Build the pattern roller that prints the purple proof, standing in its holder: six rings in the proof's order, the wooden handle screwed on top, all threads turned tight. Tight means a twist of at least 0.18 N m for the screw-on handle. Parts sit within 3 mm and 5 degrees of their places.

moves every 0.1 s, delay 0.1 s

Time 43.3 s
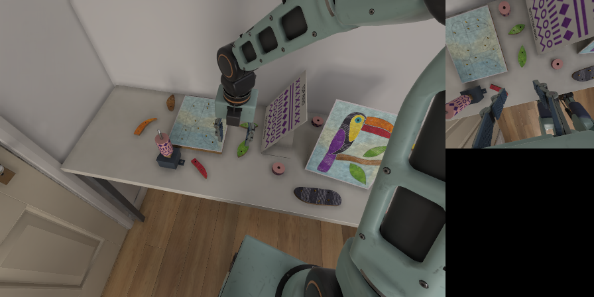C557 R512638348501600506598500481070e544509287

R542527496501501500500
R542529496501501500500
R541529496501501499500
R540531496501501499500
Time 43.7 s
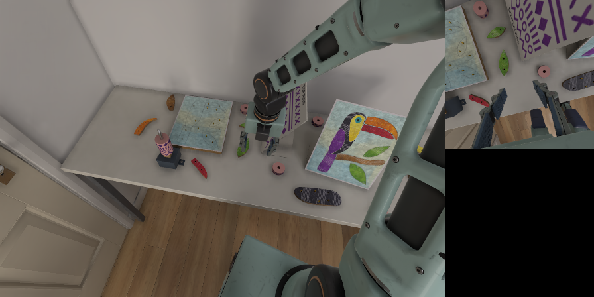C557 R530650346501600508598501479070e550511290

R538531496502501499500
R533529496
R525525497501501500500
R515519499
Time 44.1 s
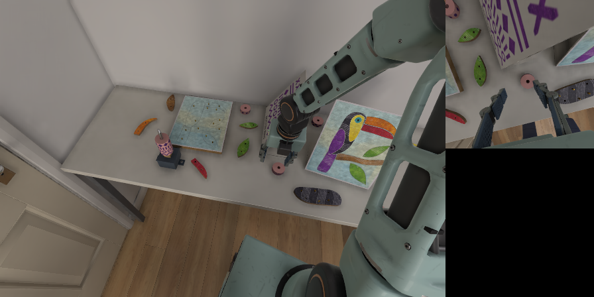C557 R545662344502600509598500478070e556516296

R508514499501501499500
R503507500
hold
hold
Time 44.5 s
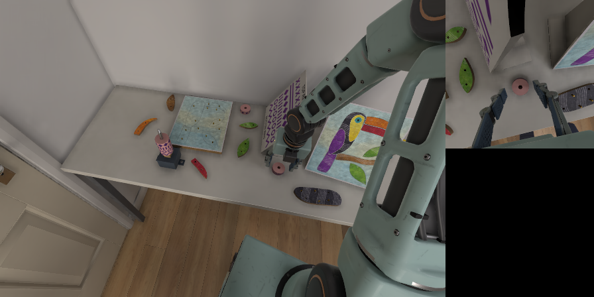C557 R551670344502599510597500477070e557520301

R500500500
R500501500500500500488
R500505500
R500510500
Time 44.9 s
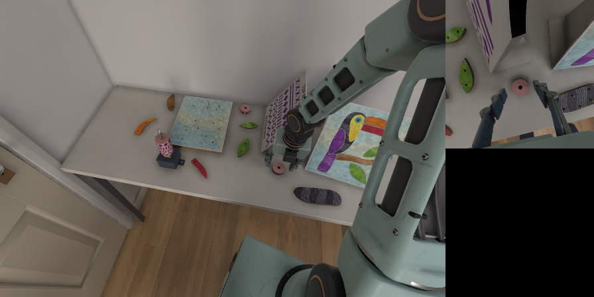C557 R551670344502599510597500477069e556520301

R500512501
R500511500
R500507500
hold
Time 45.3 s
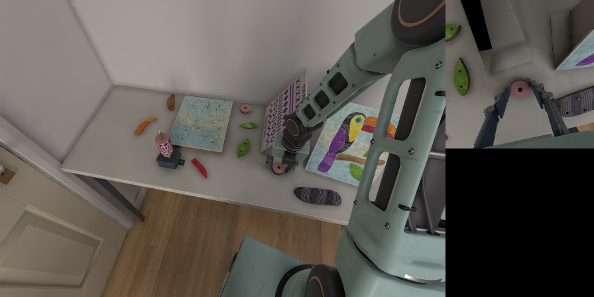C557 R552674344502599510597500477058e555523304

hold
R501500499500500500481
hold
hold
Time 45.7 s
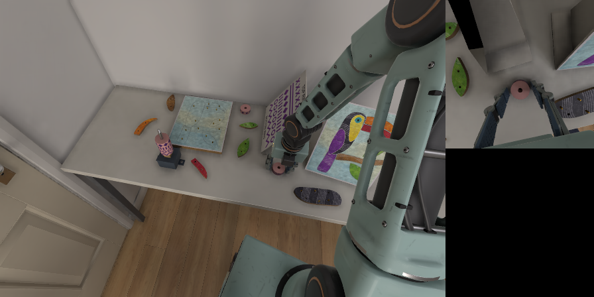C557 R552675344502599510597500477056e555523305

hold
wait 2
R500499500
R498493501
R494485501
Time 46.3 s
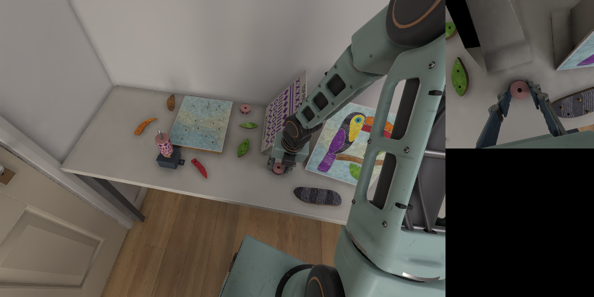C557 R552675344502599510597500477045e555523305

R483477502500499500500
R472471502
R462468504e489484481
R458470504499499500500
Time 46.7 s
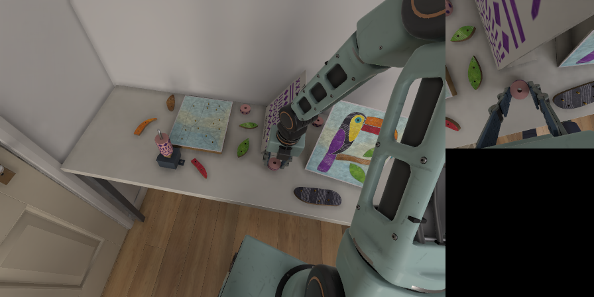C557 R544666345502599511598500478045e552517298

R456472505
R454472505500498501500
R454473505
R454474504
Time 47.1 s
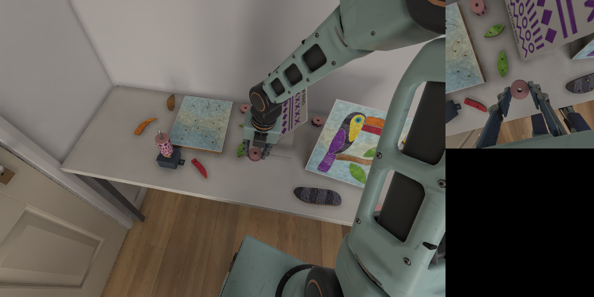C557 R528654346503599510598499479045e546512292

R454475504500499500500
R454476505
R453476505500499501500
R453476505
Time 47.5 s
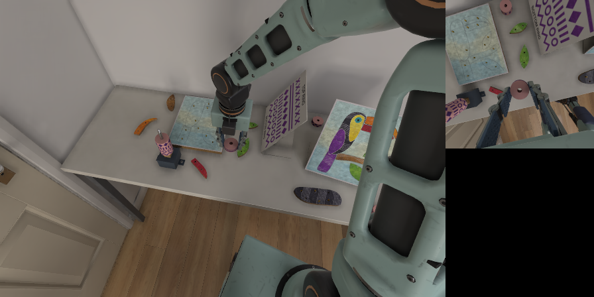C557 R505641349503599510598500481045e538510289

R454477505500499500500
R453478505500498500500
R451479505
R451480505
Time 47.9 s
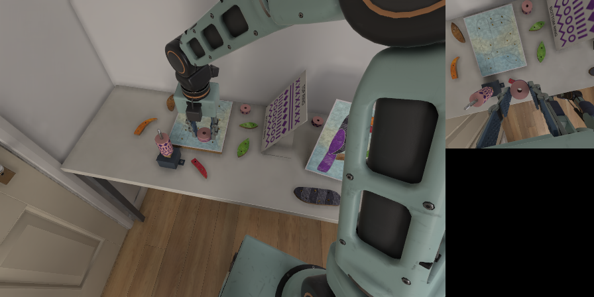C557 R484631351502599510598500483045e531512290

R451482505500499500500
R452485505
R456492504500498501500
R464500503
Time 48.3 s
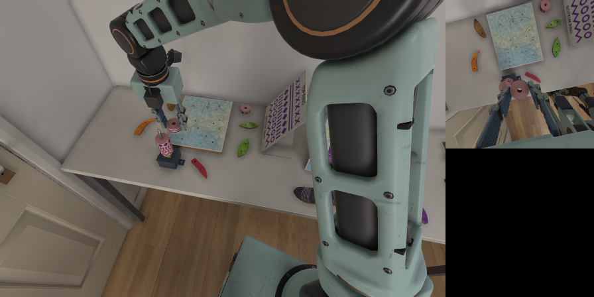C557 R465624353502599510599499484045e521516294

R477507503
R489510502e495508508
R496507500
R500502500
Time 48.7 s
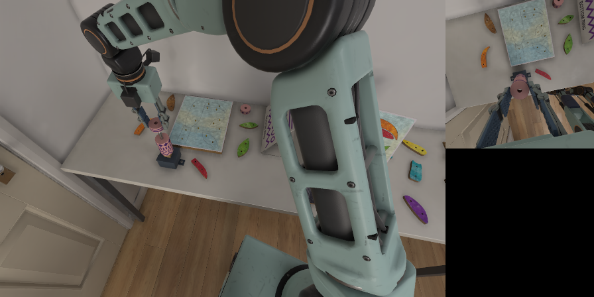C557 R452625354502599510599499485045e515522298

hold
hold
R500504500
R501507500
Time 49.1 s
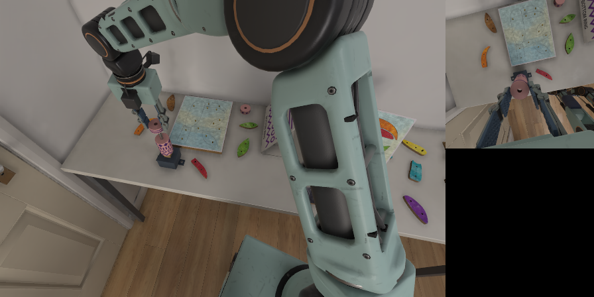C557 R452626354501599510599500485045e515522298

R501510500
R500511500
R499511500
R500512500
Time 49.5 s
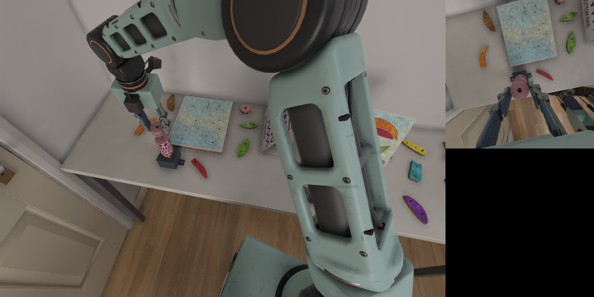C557 R452630354501599510599500485045e515523299

R500516500
R500519500
R500517499
R500511500
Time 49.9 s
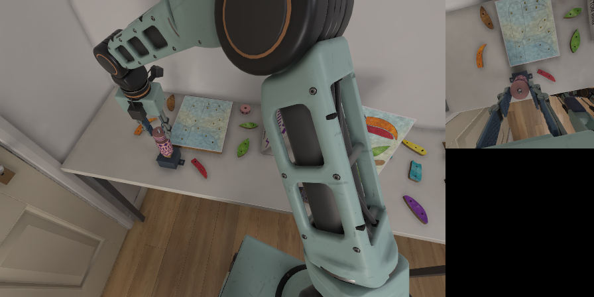C557 R452637354502599510599500485045e513526301

R500505500
R500501500
hold
hold
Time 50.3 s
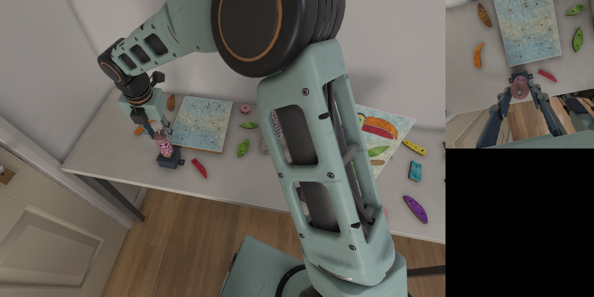C557 R452639354502599510599500485045e512526302

R500501500500500500514
hold
hold
hold
hold
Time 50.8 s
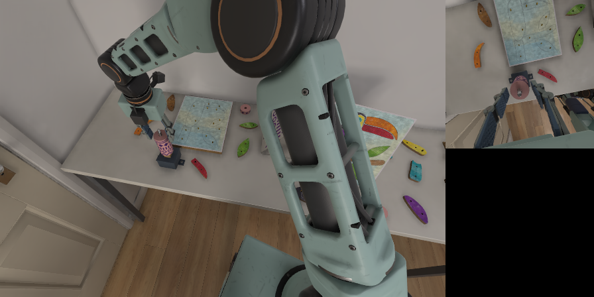C557 R452640354502599510599500485058e512526302

hold
R500492500500500500511
R501483500
R503469500
R508460500499500500500
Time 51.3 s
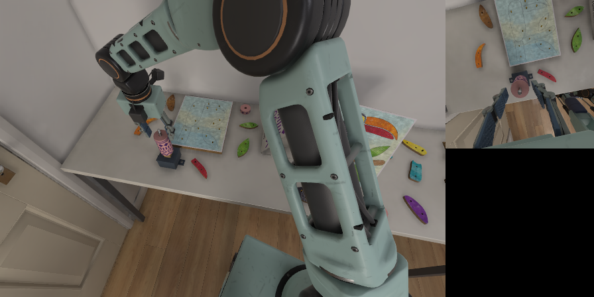C557 R452636354501599510599500485068e513525301

R519458499
R532463498
R543474497499500500500
R548485496
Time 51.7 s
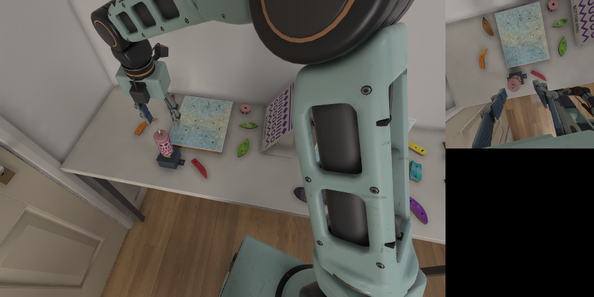C557 R460619354501600510599500485070e521516294

R551494495
R552500494498500499500
R553504493
R552506493
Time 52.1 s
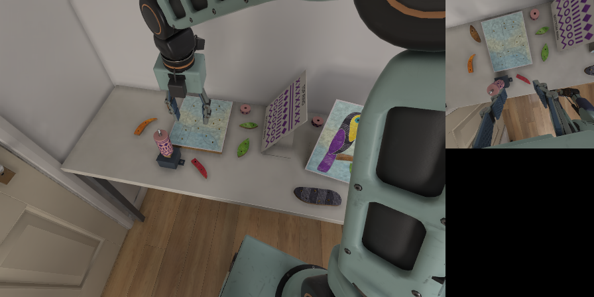C557 R479615352501600509599501486070e533508284

R551508491499500500500
R551510491
R551512491499500499500
R550512490
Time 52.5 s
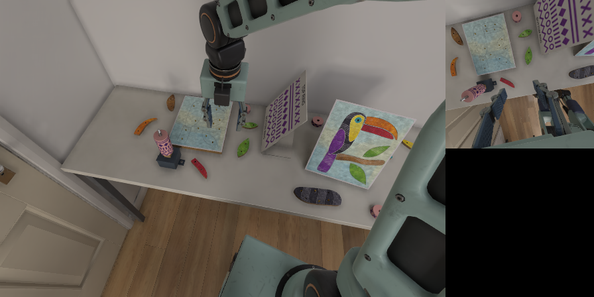C557 R502618348500600507599501486070e541504276

R550513489499500499500
R550514488
R549515488499500500500
R548515488
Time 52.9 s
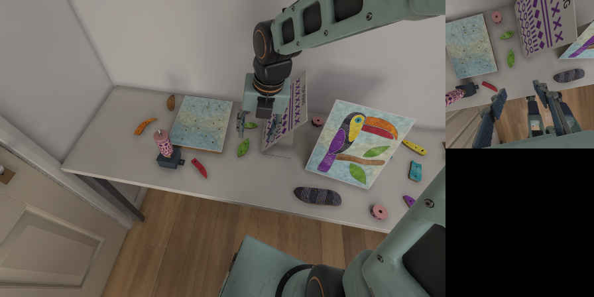C557 R524624344501600506599500486070e545502270

R549515487499500499500
R549516486
R548517486499501500500e517502501
R548517485
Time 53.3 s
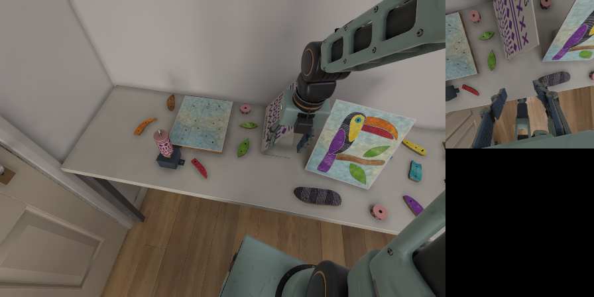C557 R546630338500600505599501486070e550502269

R548517484499500499500
R546517484499500499500
R546518484
R547519483499500499500
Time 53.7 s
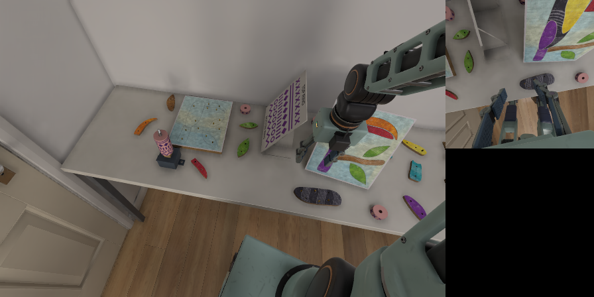C557 R569639330500600504599501486070e559503270

R546519483
R546519482499500499500
R545519481
R546520480499500500500
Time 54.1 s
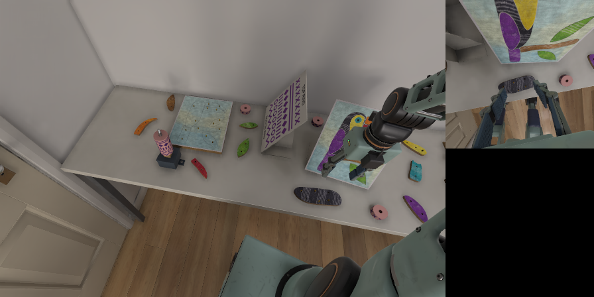C557 R590648322500600503599501486070e569507272

R544520481
R543522480499500499500
R542522479
R542523479
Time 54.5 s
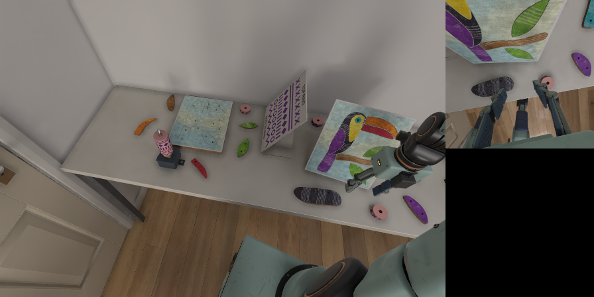C557 R609657314499600501599501486070e583513273

R535522482
R527520484499500499500
R517516489
R510512494
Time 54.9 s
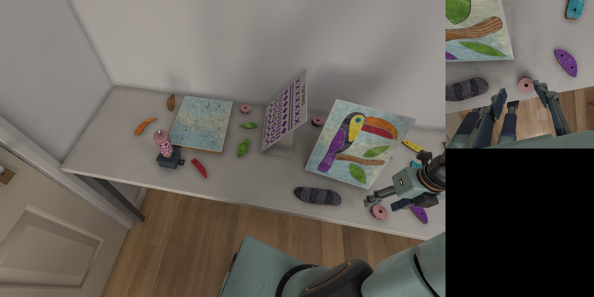C557 R625667305499600501599501486070e595520272

R505507498
hold
hold
hold
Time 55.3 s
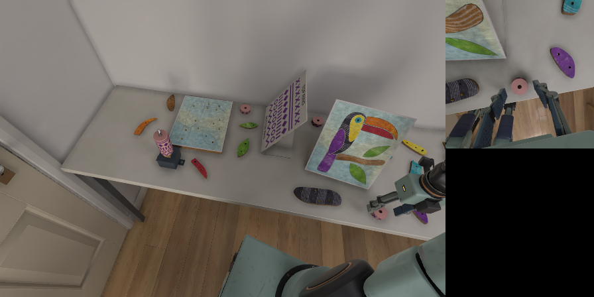C557 R628670304500600500599500486070e598523273

R499505500500500500488
R499510501
R499513501
R500512501
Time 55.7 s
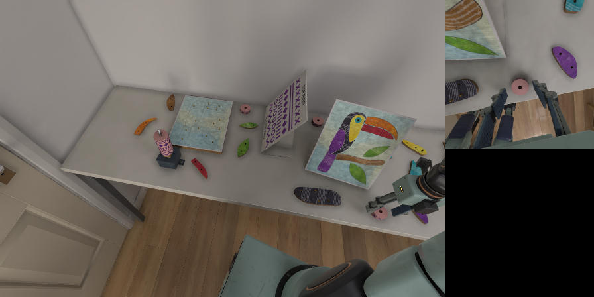C557 R627672304500600500599500486063e599524274

R500508500
hold
hold
R500499500500500500481
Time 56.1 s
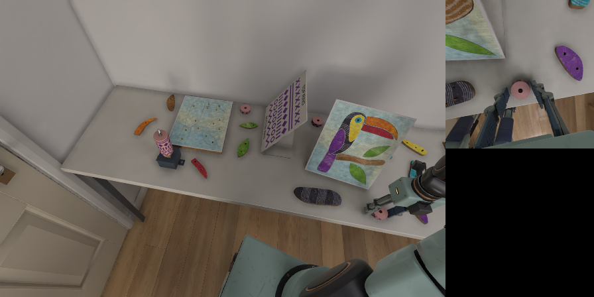C557 R627676304500600500599500486058e600527276

hold
hold
hold
R499499501
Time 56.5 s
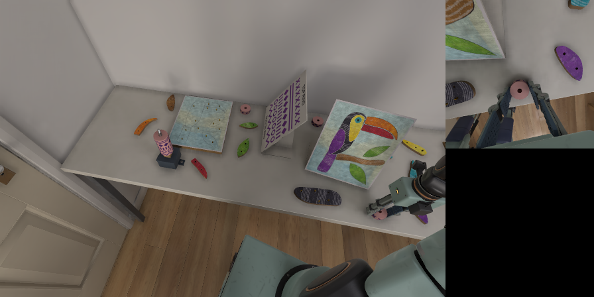C557 R627675304500600500599500486045e600526276

R498494502
R494487504
R483481509
R472477515
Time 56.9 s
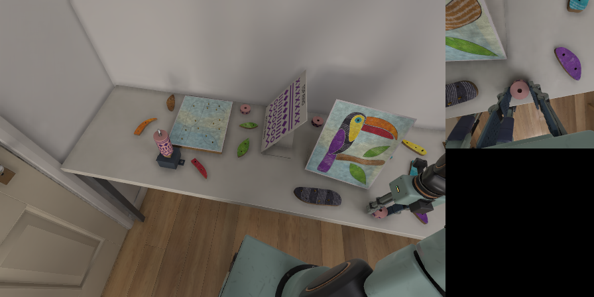C557 R626673305500600500599500486045e598524275

R464476519
R459478521
R457479521
R456480520
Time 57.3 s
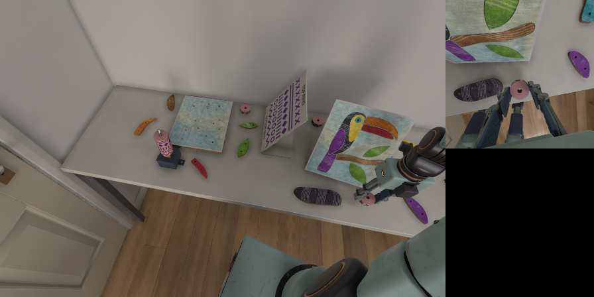C557 R614664311501600500599499486045e585516277

R456481519
R455482519
R455483519
R455483519e479492497
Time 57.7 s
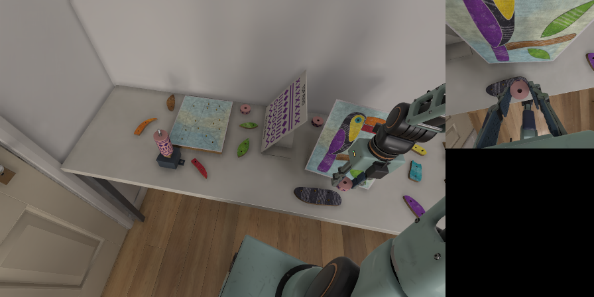C557 R592654321501600500599499486045e572510278

R455483518
R453484517
R452484517500500501500
R453485517
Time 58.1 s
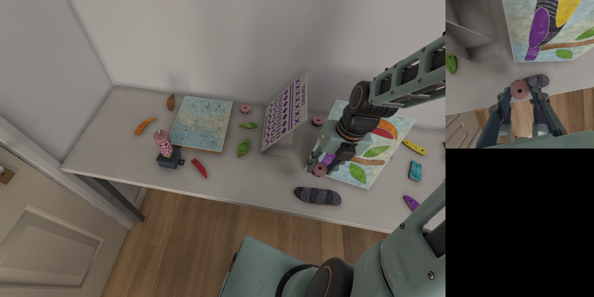C557 R572647329501600500599499486045e561507277

R453485516
R452486515
R452486515
R453486515
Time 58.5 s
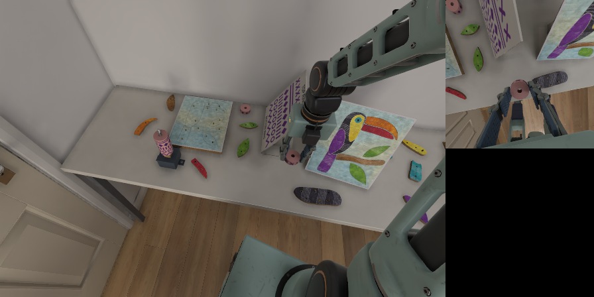C557 R554641336501600500599500486045e553505277

R452487514
R451488512
R451488512
R451488512500500501500
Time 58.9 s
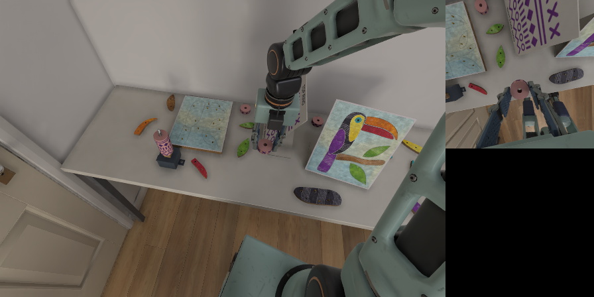C557 R530634342501600500599499486045e546505279

R451489511
R450489511
R450490510
R449490510
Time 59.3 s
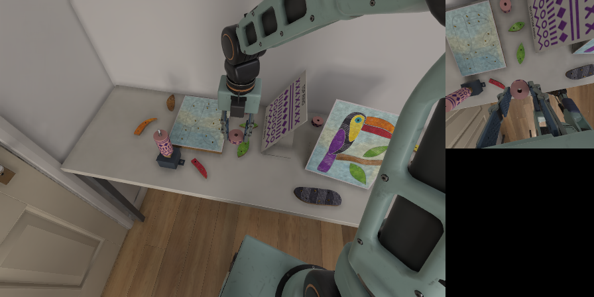C557 R508629348500600500599500486045e540508284

R450491509
R450492508
R450493507
R449494506
